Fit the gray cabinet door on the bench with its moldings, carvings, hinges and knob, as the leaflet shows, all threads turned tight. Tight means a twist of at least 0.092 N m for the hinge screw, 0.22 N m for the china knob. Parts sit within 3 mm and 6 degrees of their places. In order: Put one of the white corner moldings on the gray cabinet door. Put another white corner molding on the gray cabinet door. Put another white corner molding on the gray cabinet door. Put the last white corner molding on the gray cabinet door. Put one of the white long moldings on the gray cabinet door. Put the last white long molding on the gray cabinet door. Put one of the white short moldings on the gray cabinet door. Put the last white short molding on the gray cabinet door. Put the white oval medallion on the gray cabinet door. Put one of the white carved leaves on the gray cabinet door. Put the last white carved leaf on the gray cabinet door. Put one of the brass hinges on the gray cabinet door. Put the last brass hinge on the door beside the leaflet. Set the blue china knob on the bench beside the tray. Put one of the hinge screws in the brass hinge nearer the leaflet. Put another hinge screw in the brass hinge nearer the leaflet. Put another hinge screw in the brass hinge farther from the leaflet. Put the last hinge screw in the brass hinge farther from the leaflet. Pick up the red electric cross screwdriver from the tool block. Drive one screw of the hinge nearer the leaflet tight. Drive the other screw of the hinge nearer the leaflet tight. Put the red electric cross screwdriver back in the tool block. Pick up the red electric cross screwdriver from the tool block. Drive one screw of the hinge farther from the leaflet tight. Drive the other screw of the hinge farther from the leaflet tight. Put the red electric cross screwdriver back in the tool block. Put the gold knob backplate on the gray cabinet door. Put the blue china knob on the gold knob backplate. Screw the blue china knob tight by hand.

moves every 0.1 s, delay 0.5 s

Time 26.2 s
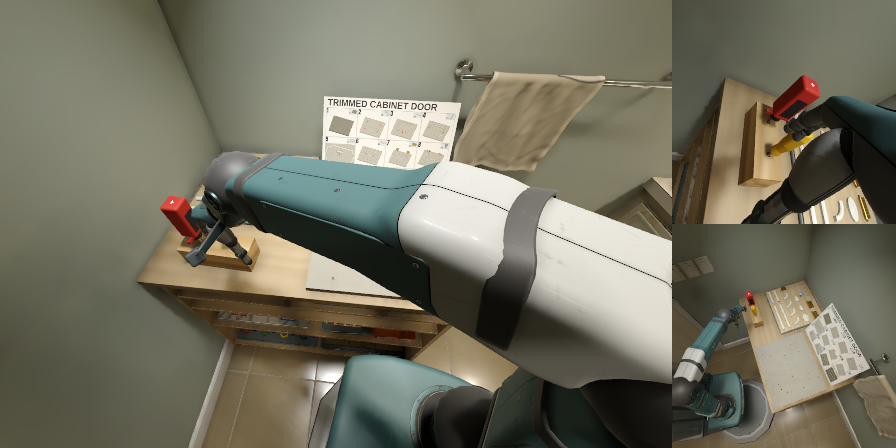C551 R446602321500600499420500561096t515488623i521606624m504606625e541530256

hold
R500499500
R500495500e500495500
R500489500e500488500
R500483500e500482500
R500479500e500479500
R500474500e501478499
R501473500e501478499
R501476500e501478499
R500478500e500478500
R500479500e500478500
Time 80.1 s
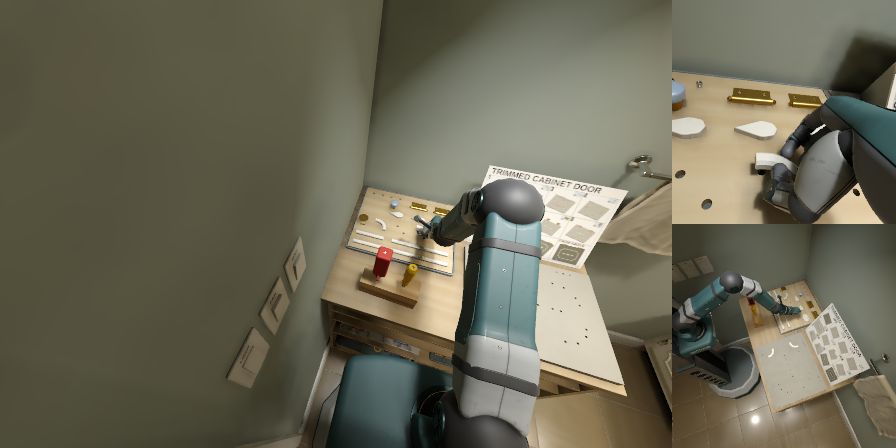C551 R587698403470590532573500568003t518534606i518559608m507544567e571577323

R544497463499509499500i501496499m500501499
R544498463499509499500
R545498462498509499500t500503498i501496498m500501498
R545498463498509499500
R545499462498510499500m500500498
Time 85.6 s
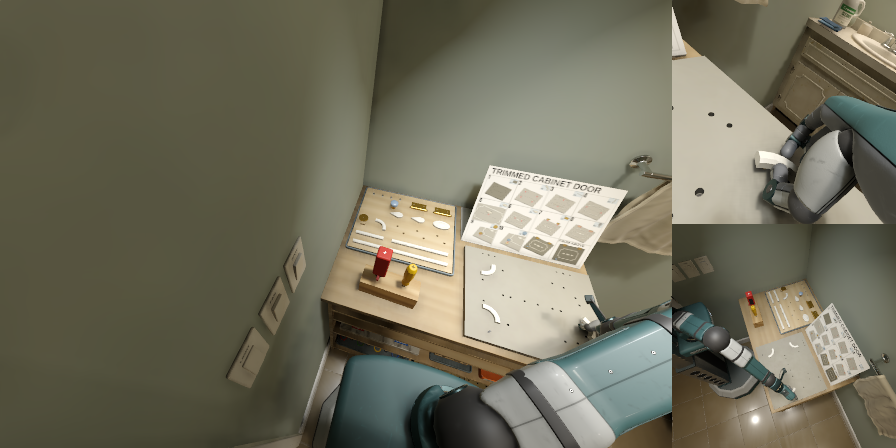C551 R696701311501595530600500497003t518533606i518559608m507545563e622578276

Rt500505498
R500501500m500500499
R501499501
hold
R500499500t500504498i501495498
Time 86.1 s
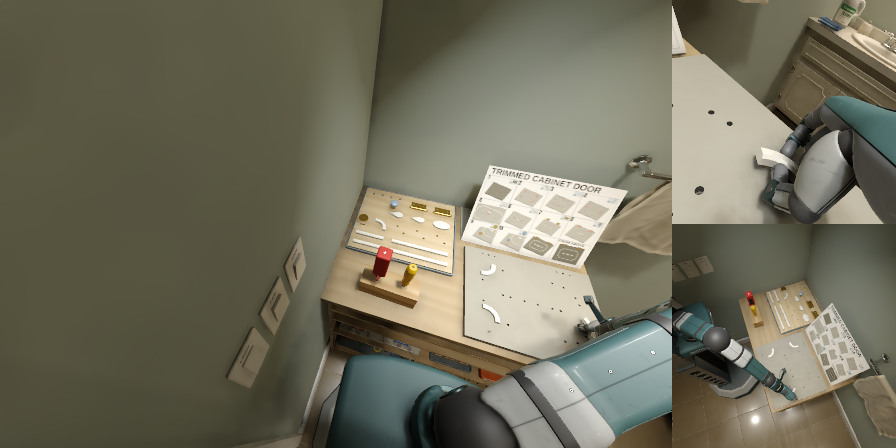C551 R695702311501595530600500497003t518533606i518559608m507545564e622579276

R499500500t500502498i501497499
R498501500m500500501
R498502500i500498499m500500502
R499502498m500500503
R500502497
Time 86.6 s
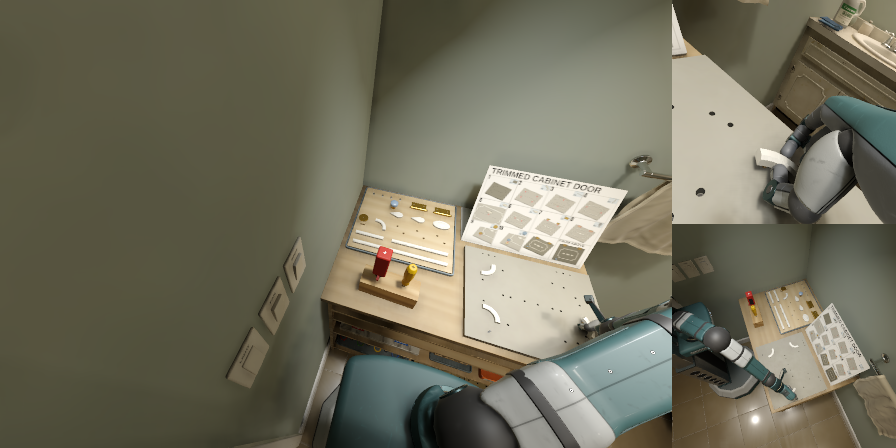C551 R695702311501595530600500497003t518533607i518558608m507545563e622578276

R502501498
R503500500500500500500
R503500501
R502500502
R500500503i501496498
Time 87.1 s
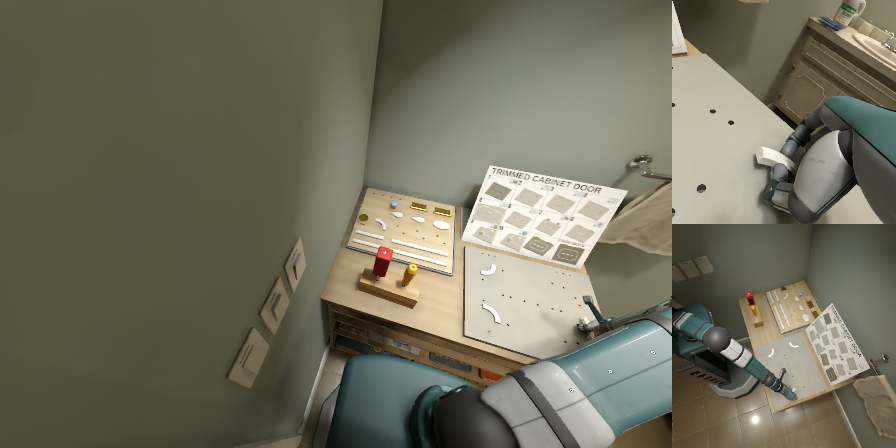C551 R695702311501595530600500497003t518533606i518559608m507545566e622579276

R499500503t500502499
R498500502t500503499i501495498m500500499
R499501501t501504498m500500498
R500502499i501494497m500500497
R501503499
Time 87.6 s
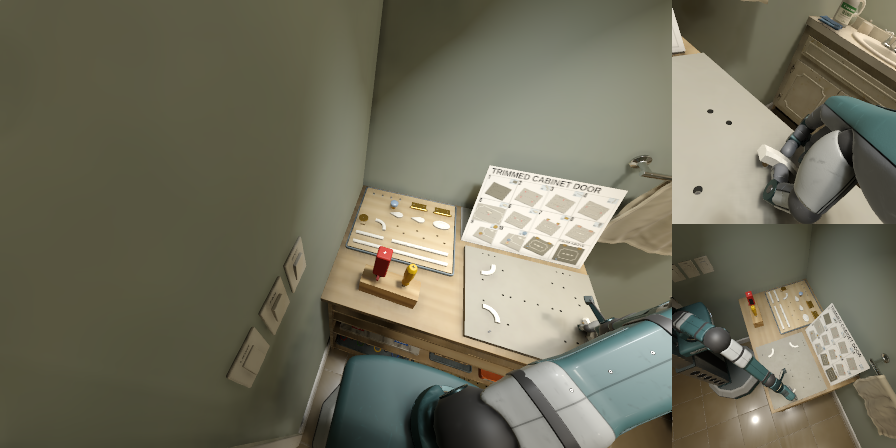C551 R695703311501595530600500497003t517534606i518559608m507545566e622579276

hold
R500501499i501495498
Rt501504499i501494498
hold
R500501499t500502499i500497498
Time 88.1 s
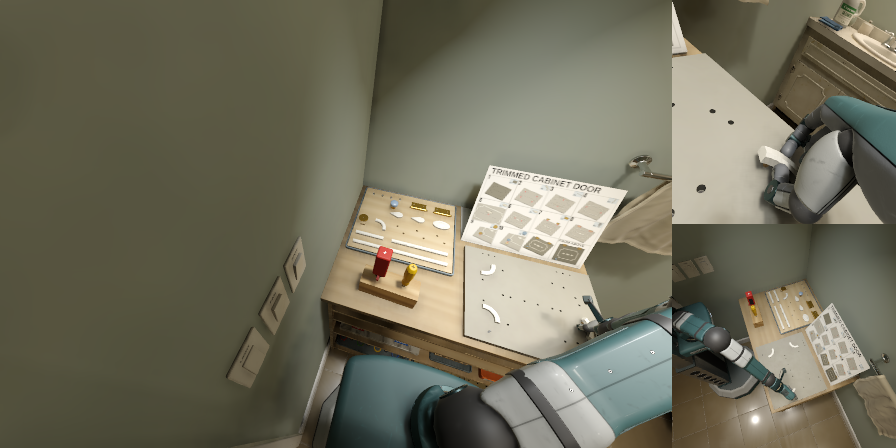C551 R695703311501595530600500497003t517534606i518558608m507545564e622579276

Rt500500499i500500499
Rt500498500i500503500
R500500500t500495500i500504500
Rt499489501i499512500m500499503
Rt497482501i498519499m500500506
Rt497488502i498514500m500498507
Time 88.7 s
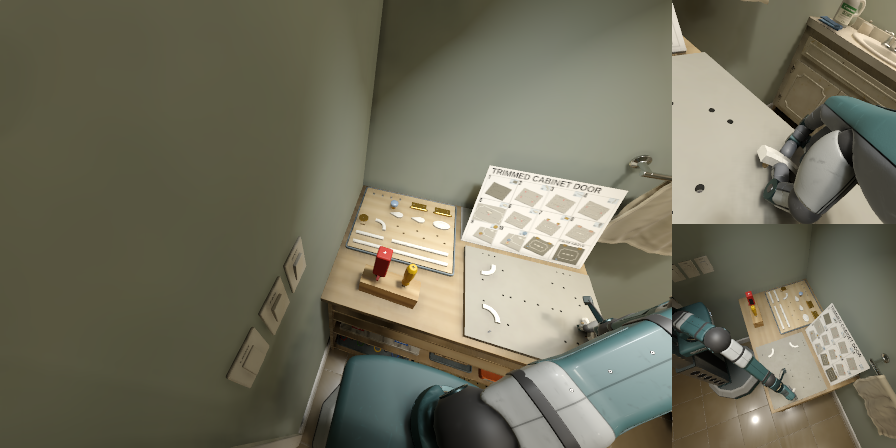C551 R695703311501595530600500497002t518534605i518558608m507545563e622579276

Rt499493500m499500506
Rm499500505
hold
Rm500500502
R500499500m500500501
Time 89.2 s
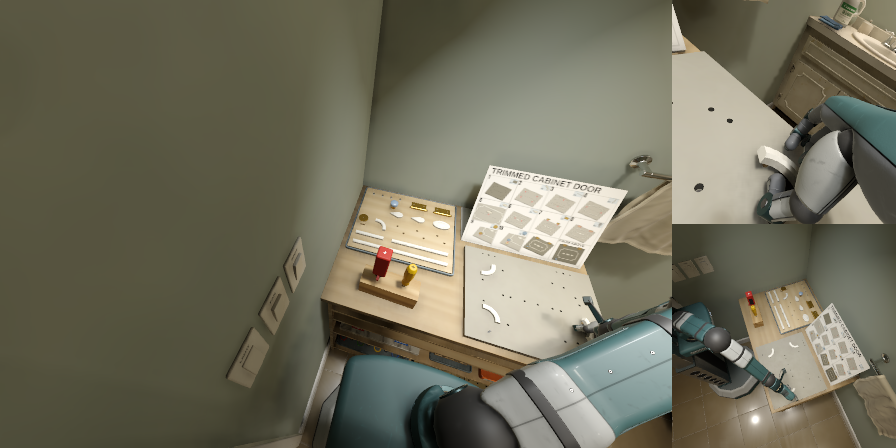C551 R695703311501595530600500497024t516520606i517574607m507544567e622579276

R500496500
R500492500
R500487500499499500500
R500484500498497501500
R500484501495494502500
R499489500491490503500
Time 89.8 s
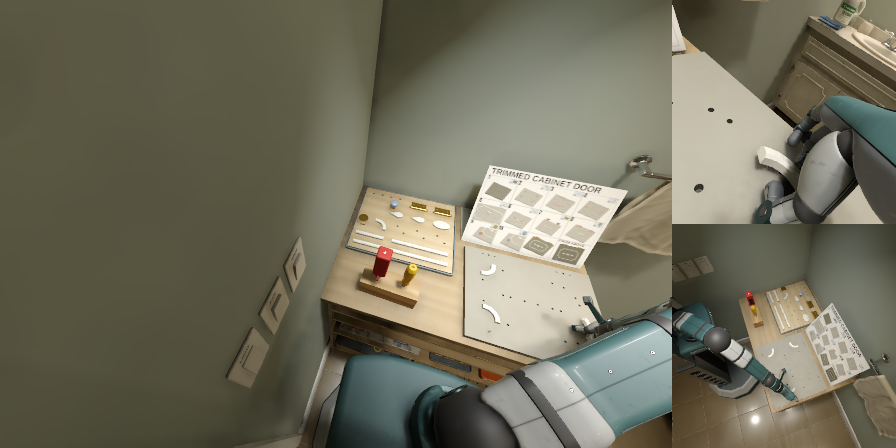C551 R695703311501595530600500497029t516517607i516577608m506543574e622579276

R499492499489487504500
R499494498488486504500
R499494498489486504500
R498495498489486504500
R498495498489485505500
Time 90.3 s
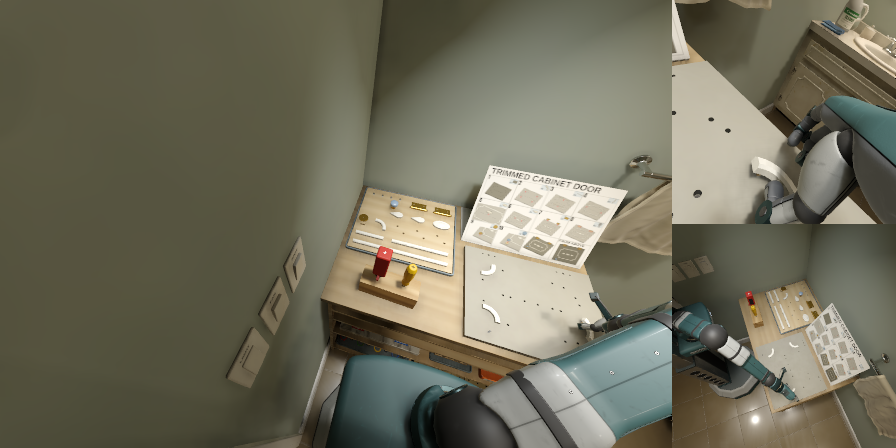C551 R695696311498597525600502503029t516517607i516577608m506543574e619573275

R498495498489485505500
R498496497490485505500
R498497496491485505500
R497497495491486505500
R496499495492486505500
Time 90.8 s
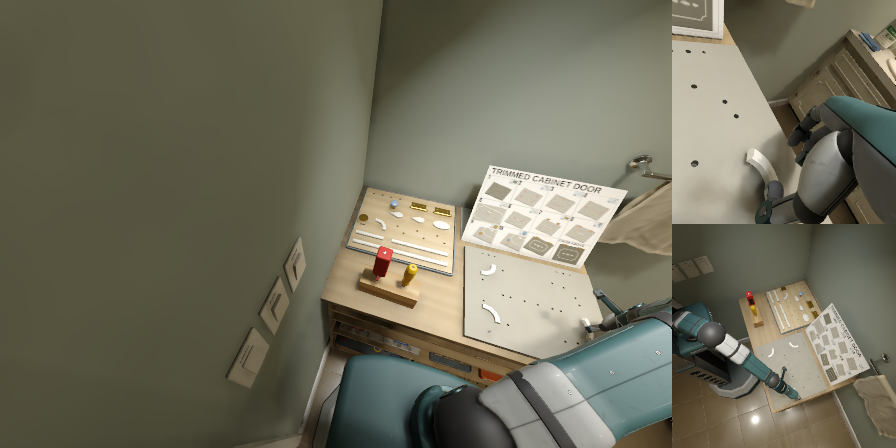C551 R694693309488599505596510524029t516517607i516577608m506543574e619572275

R496500496494489504500
hold
hold
hold
hold
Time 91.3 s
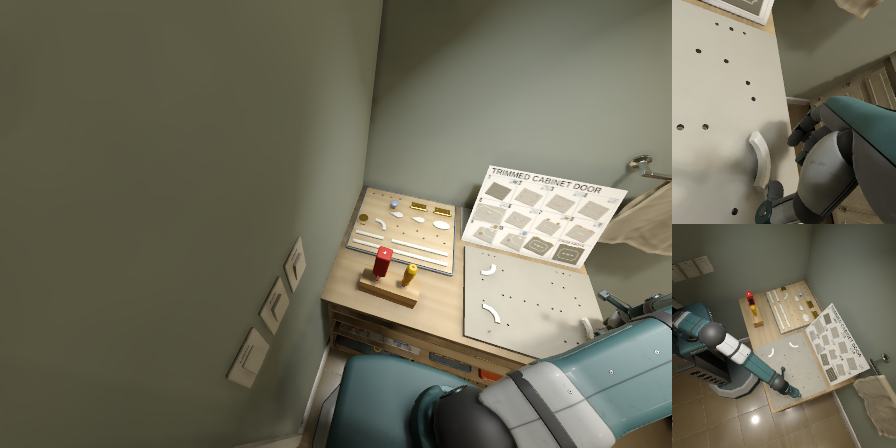C551 R693691306481597482585525546029t516517607i516577608m506543574e619573276

R499502500t500496504i499505506
R499504500t500492512i499512517
R499506500t498488517i500509516
R500506500t499491513i500504509
R500506500t501496505i500501502
R499505501500499500500t502499501
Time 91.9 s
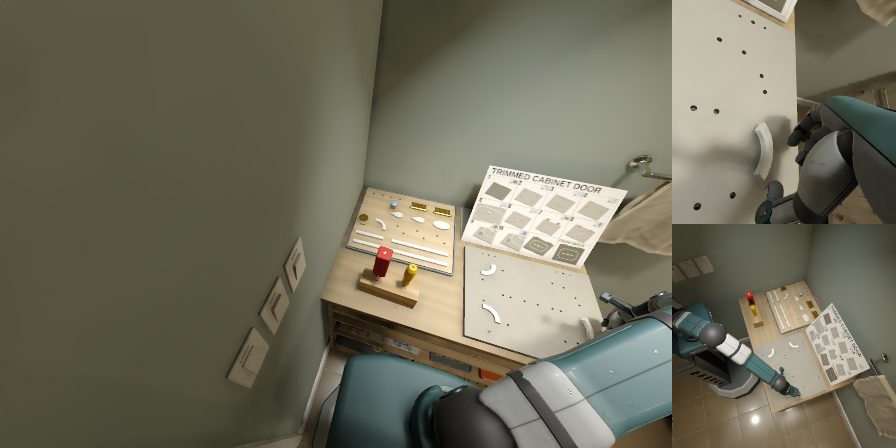C551 R691691305480595475579531553029t516517607i516578608m506543574e619574276

R498504502499497499500t502499500
R495503504498494499500
R491501506497490499500t498499500
R487500507496486498500
R482500505496484498500
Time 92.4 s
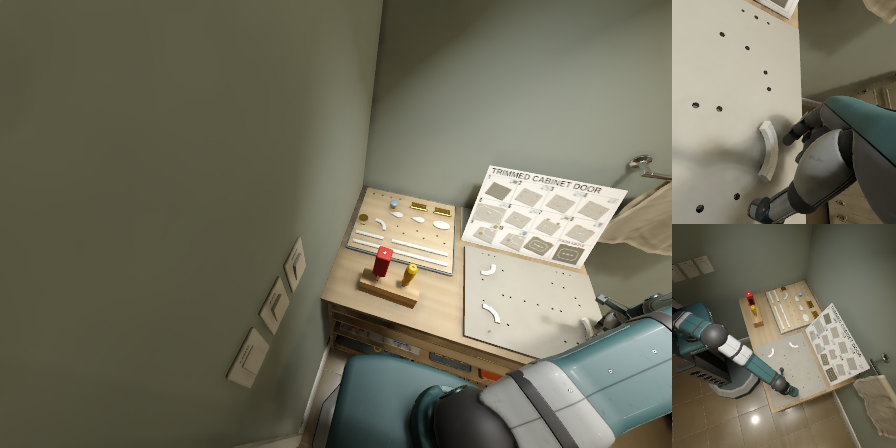C551 R691694305480595475579531553047t516505624i515589625m506543574e620575276

R479499501495483498500
R479499496495483498500
R481499491495485498500
R485500488495487499500
R489499488496490499500
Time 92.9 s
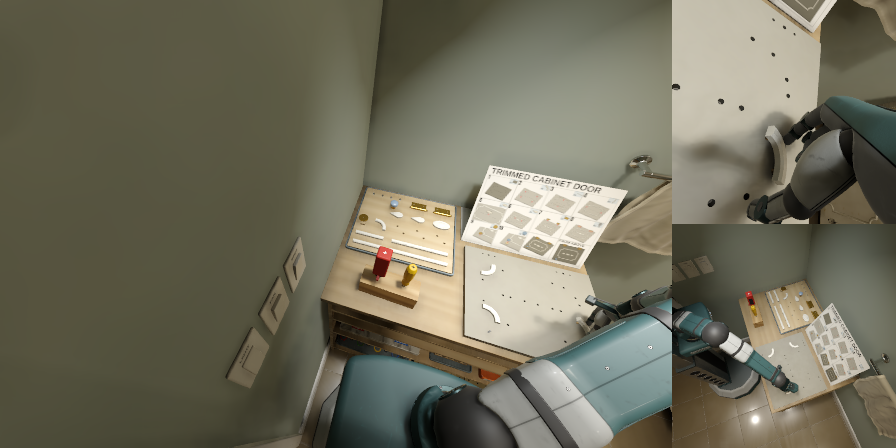C551 R686695307488594467568532566048t515503624i515590625m506543574e618574278

R492499488497492499500
R495499489497494499500
R497500489498495499500
R498500491498496499500
R499500492498496500500
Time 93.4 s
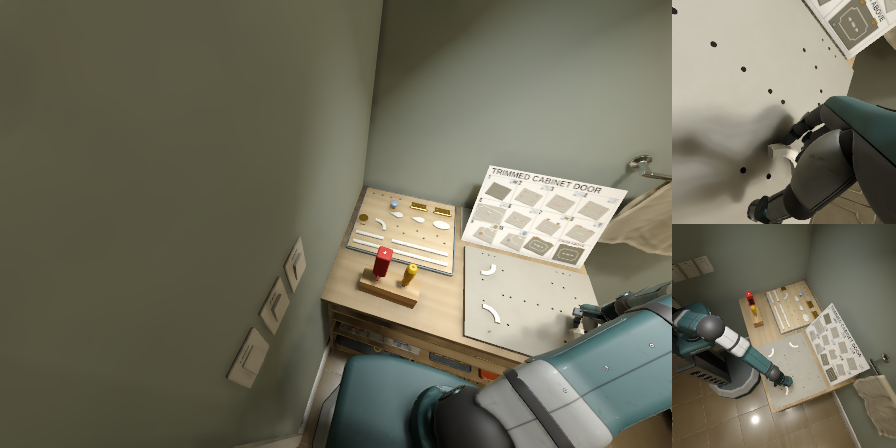C551 R678695303500591458552536578048t515503624i515590625m506543574e615568278

R500499493498497500500
R501500494499497499500
R501500495499498499500
hold
hold
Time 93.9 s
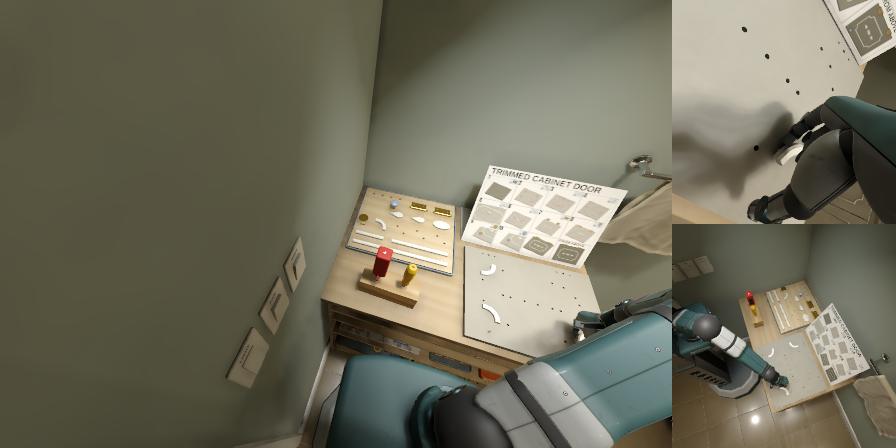C551 R676695297507589455543538582048t515503624i515590625m506543574e614566276

R500498499
R500494501500499500500
R500486501
R500481501
R500485500
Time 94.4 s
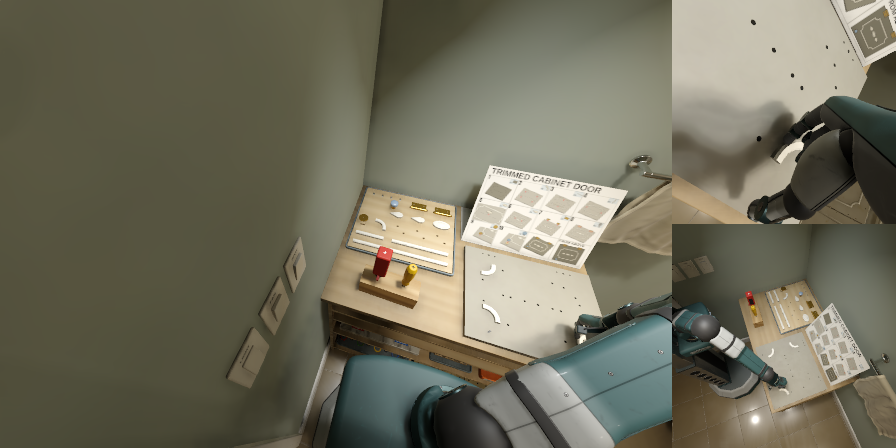C551 R676694296509588454541539582049t515503624i515591625m506543574e614565275

hold
hold
R500500500
R499500501t501502499i500497496
R493499506501500500500t502508493i501488482
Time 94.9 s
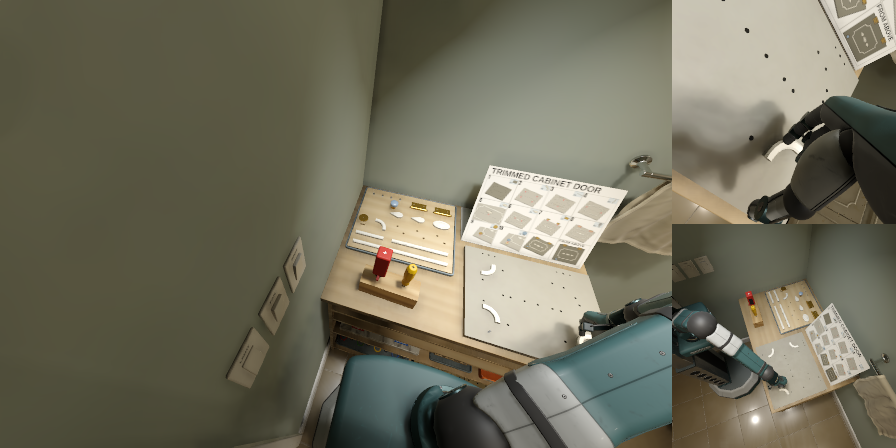C551 R676688296509588454541539583049t515503624i515590625m506543574e611561274

R486499513t501512484i501489483
R477499521503500499500t500509484i501491488
R469499528504501499500t500508489i501490497
R464499533505502499500t501510496i501489500
R461499536506502500500t501510499i501495500
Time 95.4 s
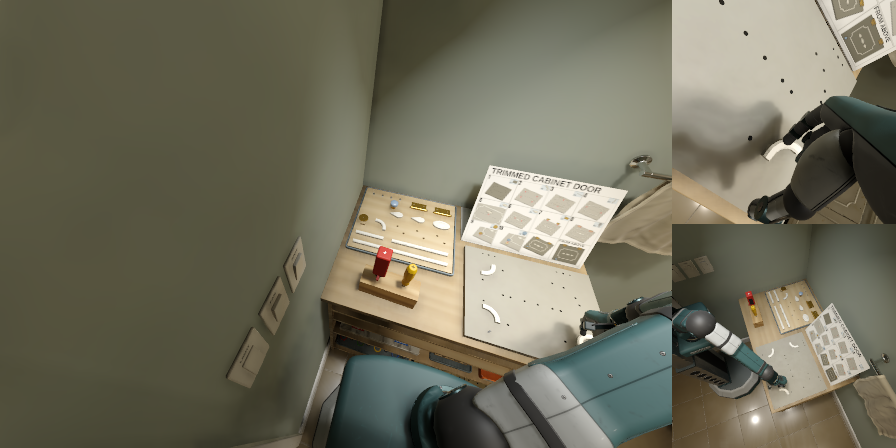C551 R676688296509588454541539583045t515505624i515587623m506543574e611561274

R460500537507502500500t500506500
R459501538507503500500t500502498i501495498m500500499
R459501538508503501500t500498499i500497500m500500501
R459501538508503501500t501501500
R458502538508503502500t500501500i500498500m500500501
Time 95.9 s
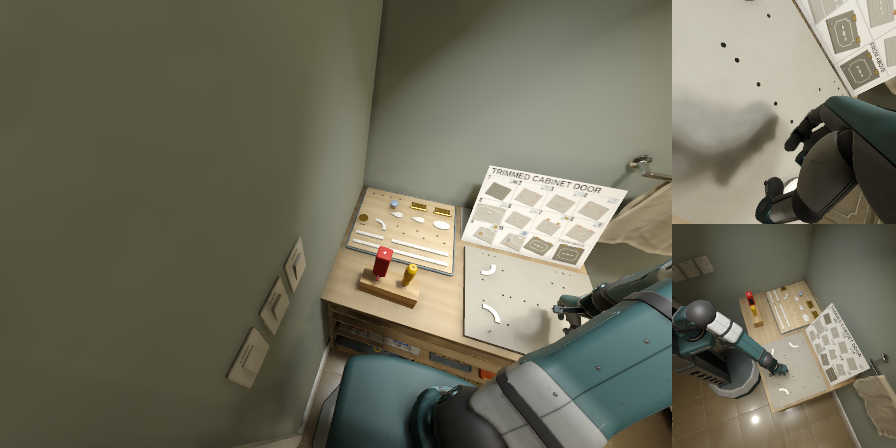C551 R662688309510591460542533584019t517522607i517568608m506543574e605557279

R458502538509503502500t501510497i502490496m500500497
R458502538509502502500t500502499i500498499m500500499
R458502538509502503500t500500501i499503501m500500501
R458503538509503504500
R459503538509503505500
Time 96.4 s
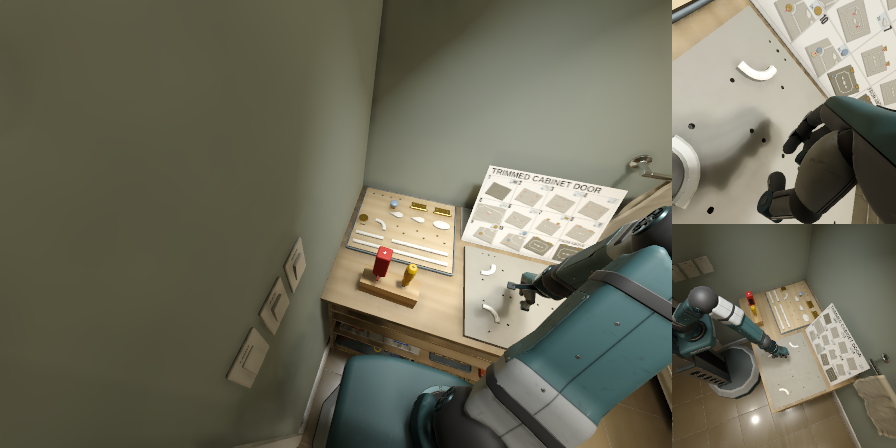C551 R641688329507596472546522586014t517525606i517566608m506543574e595554288

R459503538509502505500
R459503538509502505500
R458503537509502506500
R458503537508503507500
R459504537508503507500
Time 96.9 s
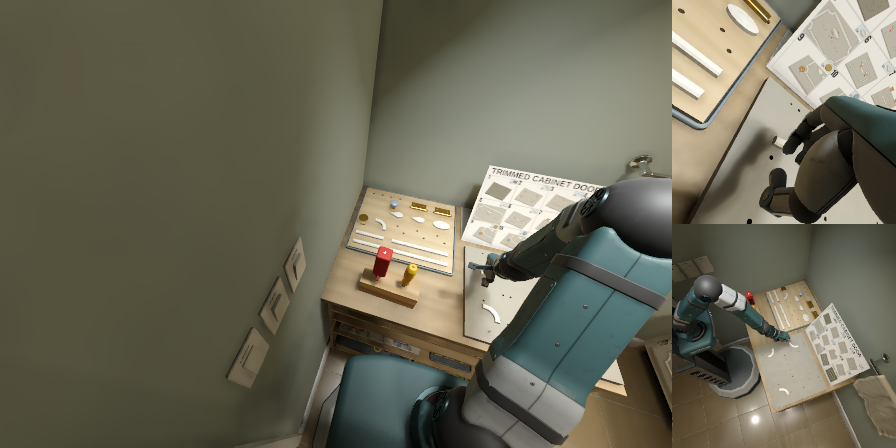C551 R620689349501599487550510586011t517528606i517565607m506543574e586554297

R460504537508502507500
R459504537508502507500
R459503537508502508500
R459504537507502508500
R459504537506501508500
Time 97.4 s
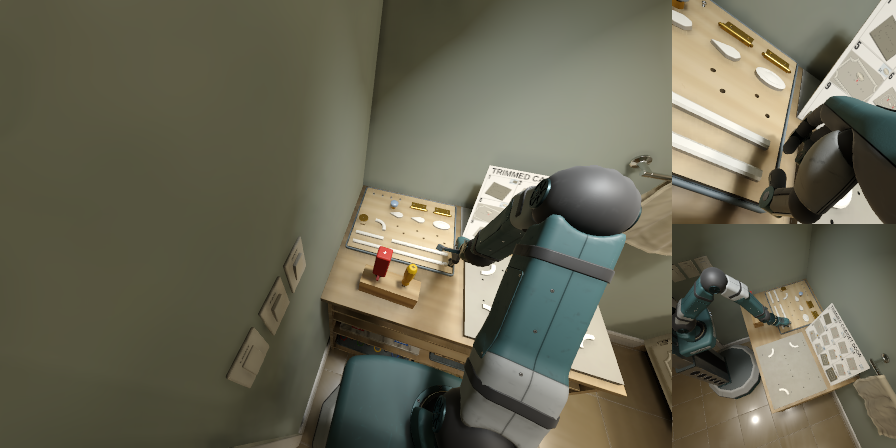C551 R599691368491600502553503585011t517528607i517566608m506543574e577558306

R460504536506501508500
R460504536506501508500
R460504536505501508500
R461504536504500507500
R464503533503499505500
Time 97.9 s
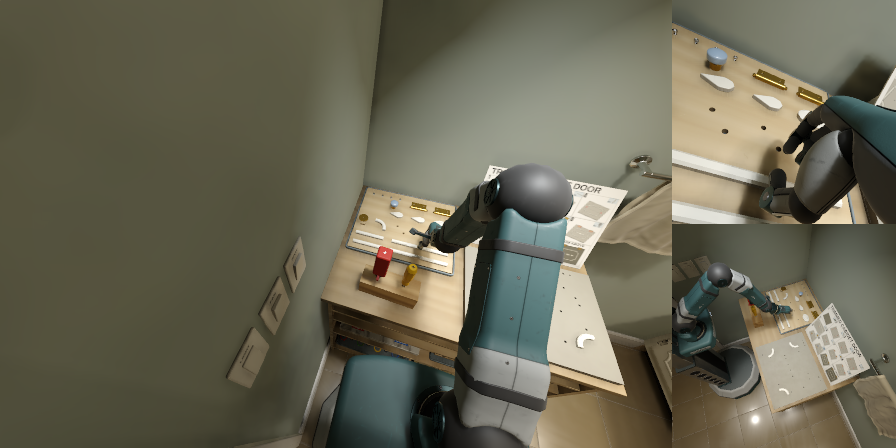C551 R578693388478596516556499583011t517528607i517566608m506543574e568564315

R468502529503498504500
R475502523502497502500
R481501518
R486501513500498500500
R489501510500498500500
